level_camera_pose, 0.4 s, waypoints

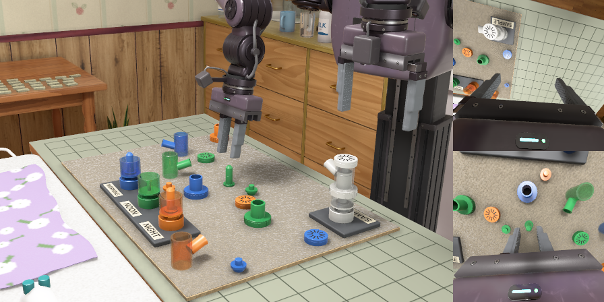R 8 424 1151, -14 98 -12, -64 0 77, 32. L 221 246 835, 0 100 0, 61 0 -79, 110. Base. Camera 1371, 0 35 94, 100 -1 0
R502606538486598488436500577032 L555562459500600500561500421110 B500500500

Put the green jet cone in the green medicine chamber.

R503607538487599489436500577032 B499500500
